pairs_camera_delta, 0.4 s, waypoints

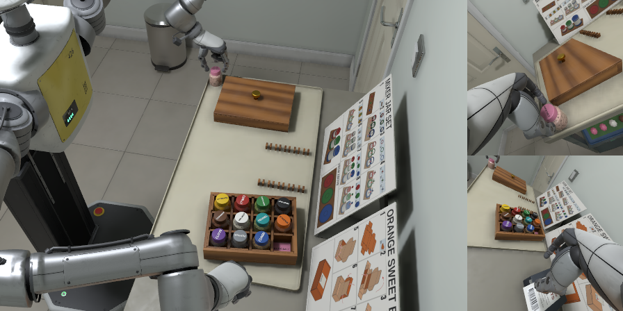R -18 293 942, -1 65 76, 70 -54 47, 32, tips 13 17 134, 16 84 135, 7 47 80, -11 44 72. L -64 -311 1626, 6 66 75, -99 -4 11, 29, tips 13 -19 134, 16 -81 135, 6 -47 80, -11 -43 71. Base. Camera 1099, 0 -65 -76

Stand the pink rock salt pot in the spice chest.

R: position x=+0 y=+0 z=+0 rotation rx=+0.1 ry=+0.0 rz=+0.0 grip=-1 thumb thumb_x=+0 thumb_y=+0 thumb_z=+0 index index_x=+0 index_y=+0 index_z=+0 middle middle_x=+0 middle_y=+0 middle_z=-1 ring ring_x=+0 ring_y=+0 ring_z=+0 | L: position x=+0 y=+2 z=+2 rotation rx=+0.3 ry=+0.1 rz=-0.2 grip=-7 thumb thumb_x=+1 thumb_y=-5 thumb_z=+0 index index_x=+0 index_y=+5 index_z=+0 middle middle_x=+0 middle_y=+0 middle_z=-1 ring ring_x=+0 ring_y=+0 ring_z=-1 | base forward=+0 left=+0 turn_left=+0.0
